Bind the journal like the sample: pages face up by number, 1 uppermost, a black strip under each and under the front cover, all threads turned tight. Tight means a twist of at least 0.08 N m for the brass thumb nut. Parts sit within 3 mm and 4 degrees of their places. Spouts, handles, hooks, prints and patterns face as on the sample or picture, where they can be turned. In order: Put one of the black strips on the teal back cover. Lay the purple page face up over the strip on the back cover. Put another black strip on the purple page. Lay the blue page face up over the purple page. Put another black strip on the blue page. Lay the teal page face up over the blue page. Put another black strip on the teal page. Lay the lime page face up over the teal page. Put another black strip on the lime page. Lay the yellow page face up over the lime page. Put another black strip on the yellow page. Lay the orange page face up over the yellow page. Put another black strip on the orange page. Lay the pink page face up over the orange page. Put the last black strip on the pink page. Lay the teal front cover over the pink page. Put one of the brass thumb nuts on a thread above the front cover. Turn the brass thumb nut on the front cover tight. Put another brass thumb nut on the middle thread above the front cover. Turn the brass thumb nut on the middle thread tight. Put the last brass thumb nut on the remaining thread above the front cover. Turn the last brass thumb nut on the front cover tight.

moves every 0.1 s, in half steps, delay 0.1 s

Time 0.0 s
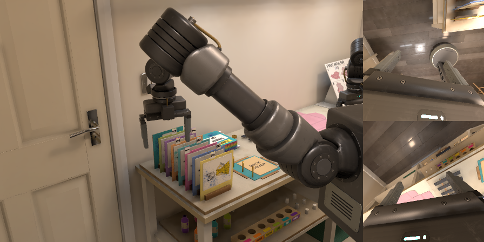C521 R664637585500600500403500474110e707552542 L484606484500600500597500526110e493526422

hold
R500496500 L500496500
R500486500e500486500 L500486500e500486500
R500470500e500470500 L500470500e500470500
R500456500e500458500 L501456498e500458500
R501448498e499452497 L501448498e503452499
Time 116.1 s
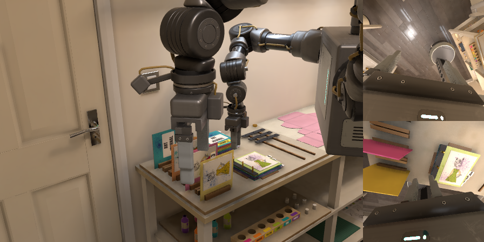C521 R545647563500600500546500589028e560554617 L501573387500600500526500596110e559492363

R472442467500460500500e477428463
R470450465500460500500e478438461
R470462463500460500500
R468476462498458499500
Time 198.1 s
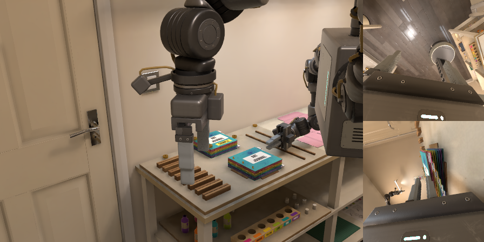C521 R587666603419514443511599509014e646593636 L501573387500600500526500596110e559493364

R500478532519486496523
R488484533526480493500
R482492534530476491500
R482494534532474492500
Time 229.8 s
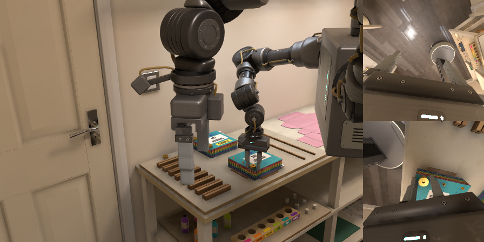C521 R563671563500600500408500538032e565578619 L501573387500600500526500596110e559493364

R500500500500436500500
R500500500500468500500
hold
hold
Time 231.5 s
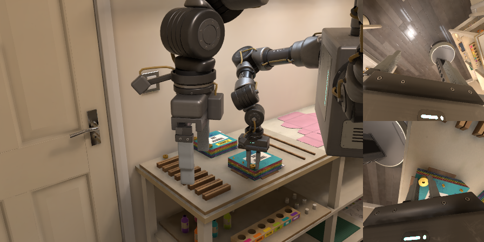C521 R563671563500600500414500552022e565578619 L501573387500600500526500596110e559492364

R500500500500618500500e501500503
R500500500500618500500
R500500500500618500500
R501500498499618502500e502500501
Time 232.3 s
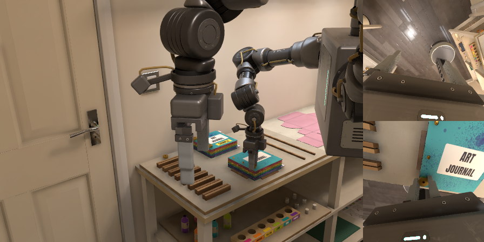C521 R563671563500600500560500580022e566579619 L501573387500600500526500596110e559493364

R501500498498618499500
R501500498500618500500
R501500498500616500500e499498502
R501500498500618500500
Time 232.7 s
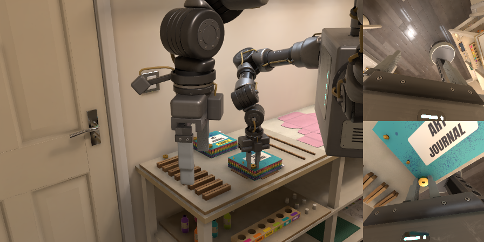C521 R563671563500600500600500509022e566579619 L501573387500600500526500596110e559493364

R501500498500618500500
R501500498499606502500
R500500500499586502500
R500500500500556500500
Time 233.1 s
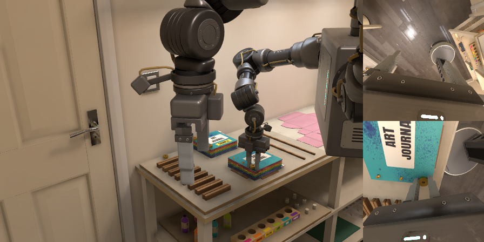C521 R563671563500600500575500434022e566580619 L501573387500600500526500596110e559493364

R501500498498528499500
R501500498
hold
R501500498500502500500
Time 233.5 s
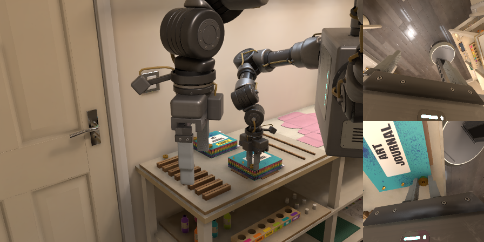C521 R563671563500600500557500418023e567580619 L501573387500600500526500596110e559493364

hold
hold
R501500498500502500513
hold
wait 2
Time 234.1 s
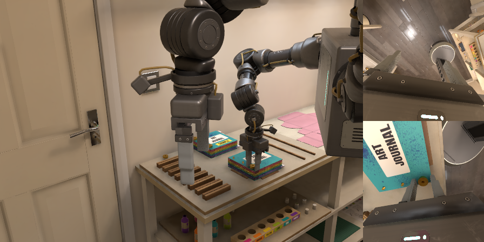C521 R563672563500600500556500417036e567580619 L501573387500600500526500596110e559493364

R502494501e496488499
R501486503e491476499
R502478508498502503500e505472513
R504472522493506510500e541474540
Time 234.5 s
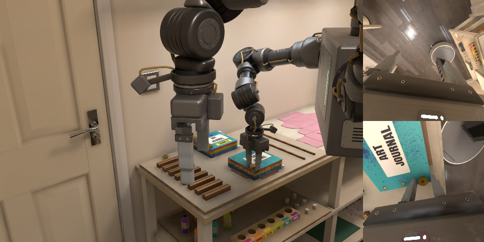C521 R563670563500600500556500417036e566578619 L501573387500600500526500596110e559492364

R509474544489512517500
R516484566488518521500
R521492584488524521500
R522492597490528518500
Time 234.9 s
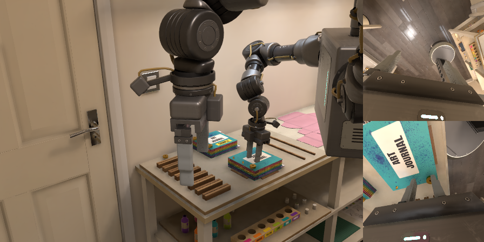C521 R564666571490599494549500413036e582574631 L501573387500600500526500596110e559493364

R522492604495532511500
R523492609498534506500
R524496615501534503500
R526498619500534500500
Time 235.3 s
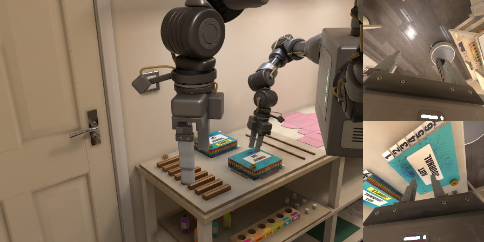C521 R569664592479598494529500404036e615570643 L501573387500600500526500596110e559493364

R525500620500536500500
R526500619500536500500
R526500619500534500500
R526500616500534500500
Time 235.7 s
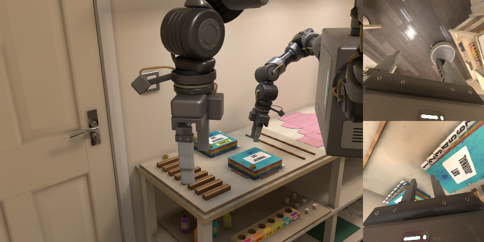C521 R574664617478598499505500400036e636565644 L501573387500600500526500596110e559493364

R527500617502536501500
R524500618502536501500
R526500619500534500500
R526500619500534500500
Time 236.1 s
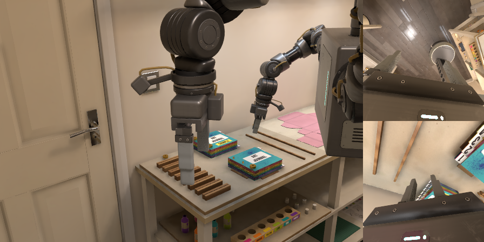C521 R580664641478598504480500402036e646562643 L501573387500600500526500596110e559493364

R526500619501536498500
R524500618503536499500
R524500618502536501500
R526500616500534500500
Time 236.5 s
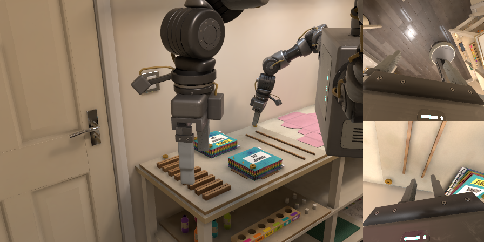C521 R585664665481598509456500410036e647561642 L501573387500600500526500596110e559493364

R525502613500534500500
R522506607501532498500
R519516590503526499500e451514508
R514530565503518499500
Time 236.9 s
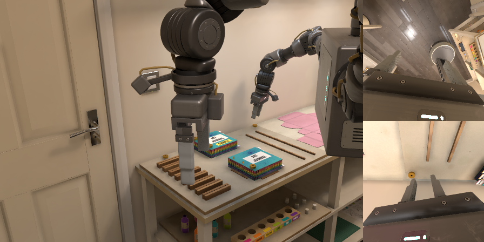C521 R590664689483598513436499423036e641564643 L501573387500600500526500596110e559493364

R506536541503512499500
R503542517
R502534504500502500500
R500522500
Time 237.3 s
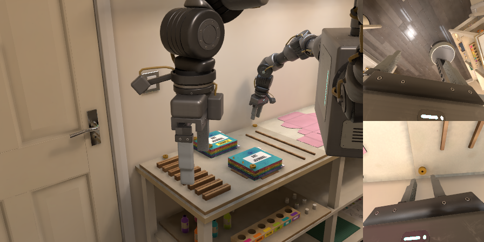C521 R592671698485598515429500430036e632568644 L501573387500600500526500596110e559493364

hold
R498502499
R501500498
hold
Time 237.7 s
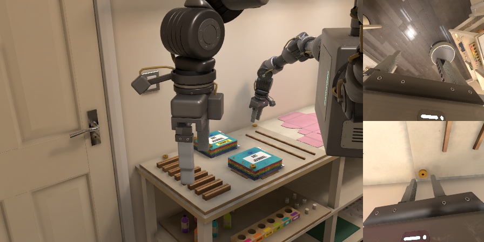C521 R592674698485598515429500430036e630569644 L501573387500600500526500596110e559493364

hold
R500506500
R500514500
R500526500
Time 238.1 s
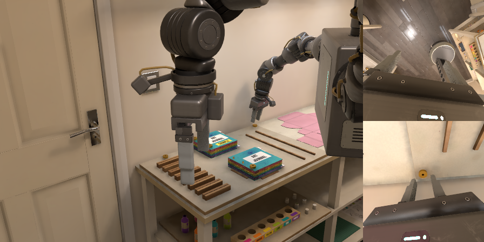C521 R592675698485598515429500430036e630570644 L501573387500600500526500596110e559493364

R500532500
R501530498
R500520500
hold
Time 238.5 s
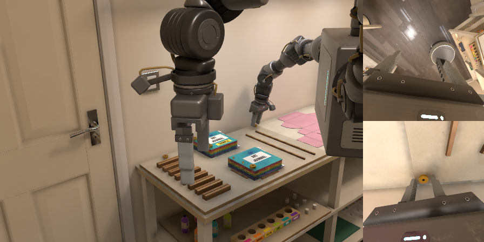C521 R592681698485598515429500430036e627573643 L501573387500600500526500596110e559493364

R500502500
hold
R500500500500500500479
R500500500
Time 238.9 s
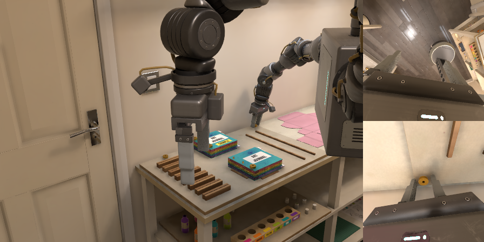C521 R592682698485598515429500430036e626574643 L501573387500600500526500596110e559493364

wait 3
R500500500500500500493
hold
hold
R500490500
R500476500
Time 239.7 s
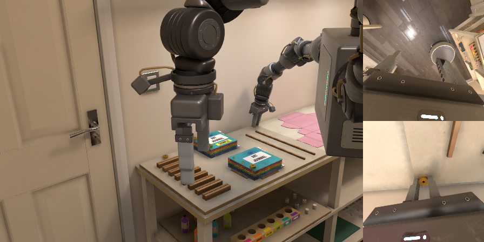C521 R592682698485598515429500430022e626574643 L501573387500600500526500596110e559493364

R500454500
R502438497
R498432484500494500500
R493440467500488500500
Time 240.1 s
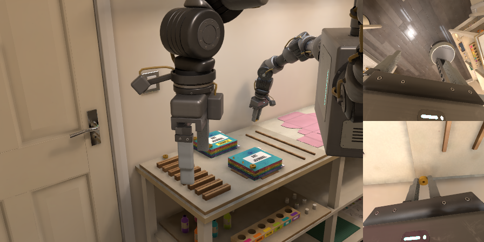C521 R592672698485598516429500430022e631569644 L501573387500600500526500596110e559493364

R485454439500478500500
R479470416500468500500
R474482403498462499500
R469488395497460501500
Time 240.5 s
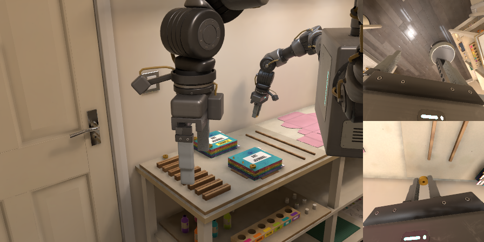C521 R589663684482598513443501418022e642563643 L501573387500600500526500596110e559493364

R467494396499458502500
R468498397500458500500
R467500396498458499500
R467500396498460499500
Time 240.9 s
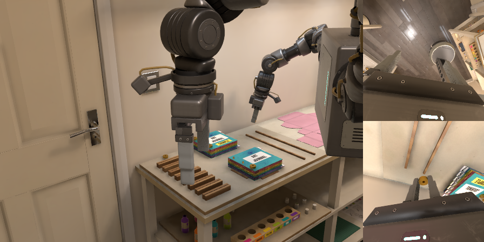C521 R583662663479598508469501405022e647561642 L501573387500600500526500596110e559493364

R468500394499460502500
R469500395499460502500
R467500396498458499500
R467500396498458499500
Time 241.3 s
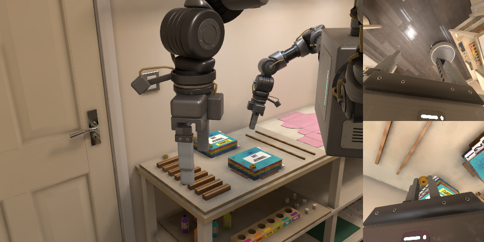C521 R576662641478597501497500400022e645562643 L501573387500600500526500596110e559493364

R467500396500458500500e452508506
R468500397500460500500e443508505
R469500399501462498500e430510504
R471500403505462496500e415510501
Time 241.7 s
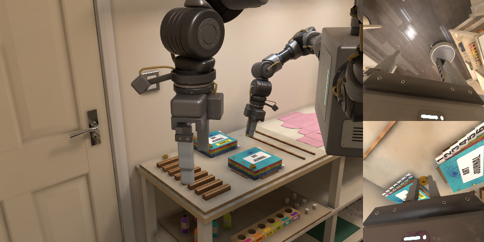C521 R569662620479598495526501404022e635563644 L501573387500600500526500596110e559492363

R472500406512464493500e394512496
R473500412517466490500
R473500414519468486500
R474498417522468486500
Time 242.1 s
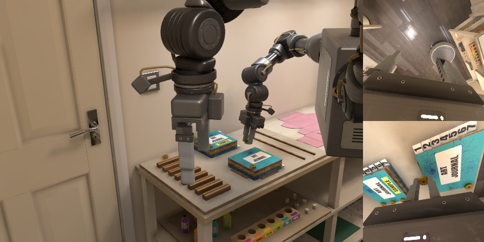C521 R564662601485599499550507414022e614566643 L501573387500600500526500596110e559493364

R474500417523468487500e322502435
R474500417522470488500e312480407
R475498423522472488500e320470391
R478498432519474489500e351472385
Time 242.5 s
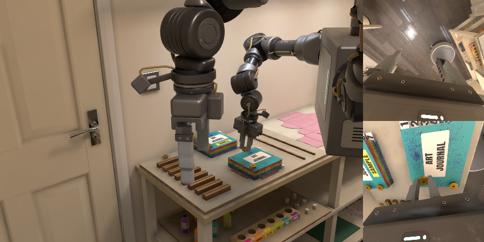C521 R558662584493599512569514429022e579566631 L501573387500600500526500596110e559492364

R484498448516480491500e392478403
R491500467510482492500e433484431
R497500483505460489500
R501500496503432485500
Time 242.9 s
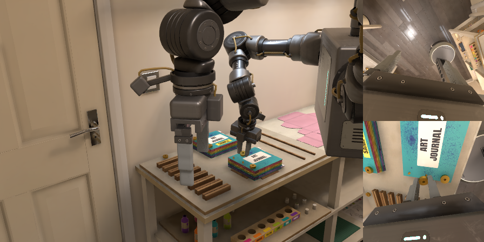C521 R555662575496598522580516442022e555562611 L501573386500600500526500596110e559493364

R502500501502406479500
R502500501504392476500e499498502
R500500500505386475500
R499500497505386475500
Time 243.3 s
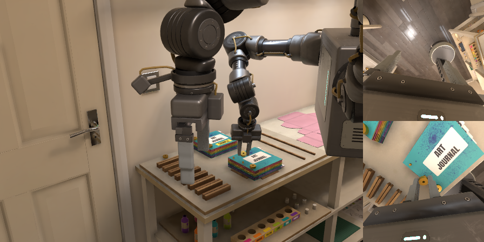C521 R555662575497598521600502506022e554561610 L501573387500600500526500596110e559493364

R498500499504386476500e498496499
R500500500504386476500
R502500501502386475500
R500500500503386473500
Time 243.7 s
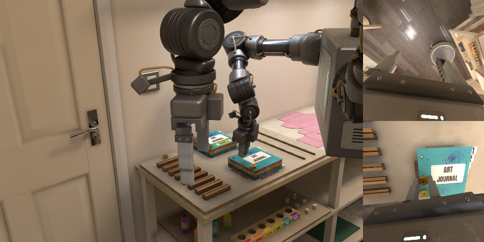C521 R555662574496598522563485576022e553561609 L501573387500600500526500596110e559493364

R500500500505386475500e496496495
R500498500504384476500
R500498500504384476500
R500500500505386475500e497500501
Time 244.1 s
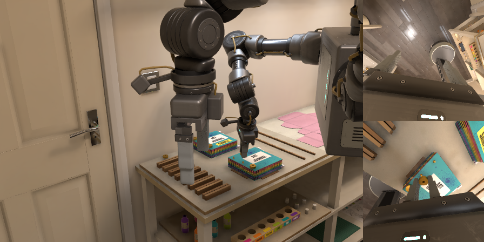C521 R555662574496598521485478596022e553561609 L501573387500600500526500596110e559492363

R500500500505384475500
R500500500503386473500e498494499
R500498500503386473500
R500500500504388476500
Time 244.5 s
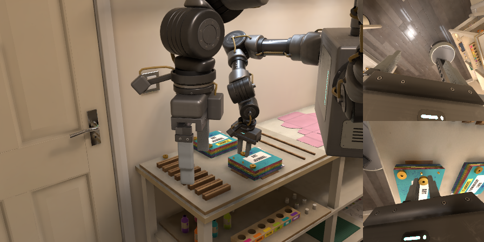C521 R555662575497598522417485554022e553560609 L501573387500600500526500596110e559493364

R502500501503396478500
R502500501503414481500e497496501
R500500500502446487500
hold
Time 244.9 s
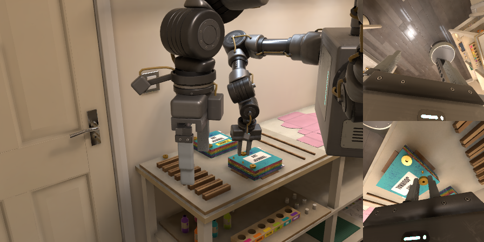C521 R555662575496598522401499489022e553560609 L501573387500600500526500596110e559492363

hold
hold
R502506501500492500500
R502514501500482500500
R501522503502474501500
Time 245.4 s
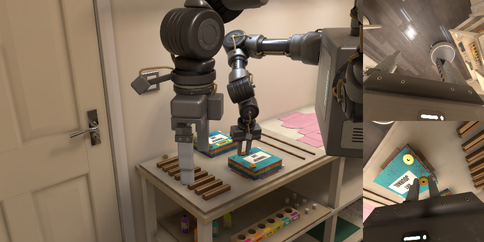C521 R555662574497598521401500483022e553560609 L501573387500600500526500596110e559493364

R499524502501472503500
R500522500499482502500
R500518500500492500500
R500516500
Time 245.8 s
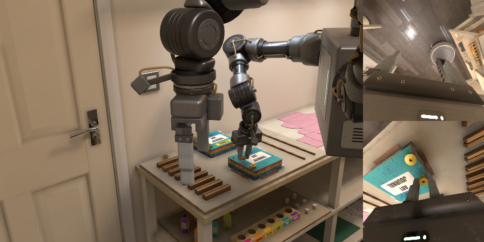C521 R555667575492598521406500467022e554565610 L501573387500600500526500596110e559493364

R500514500
R500510500
R500506500
hold
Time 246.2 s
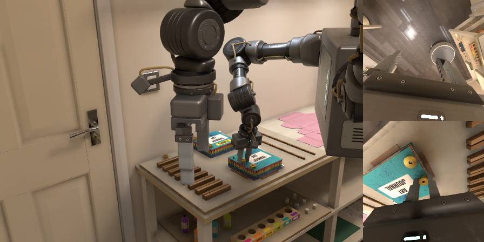C521 R555670575492597521406500466022e554567610 L501573387500600500526500596110e559493364

hold
hold
R500502500500500500510
hold
hold
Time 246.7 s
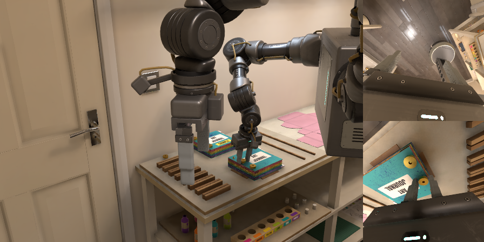C521 R555670575492597521406500466032e554567610 L501573387500600500526500596110e559493364

hold
R502500501494500498500
R500500500488500497500
R500502500480500494500
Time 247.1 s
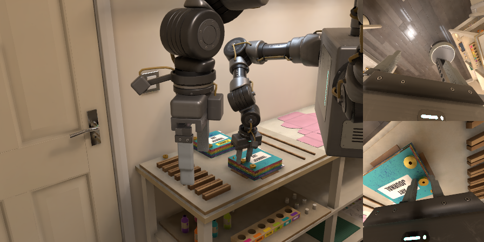C521 R555670575493598519406500466032e555568611 L501573387500600500526500596110e559493364

R503502499472500488500e571506567
R502500501473500489500
R499498502482500495500
R498498499
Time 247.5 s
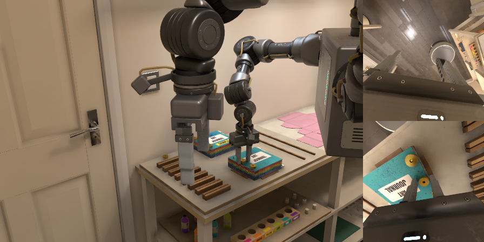C521 R555671575499600502406500466032e567568622 L501573387500600500526500596110e559493364

R499500497498500499500
hold
R500500500500500500484
hold
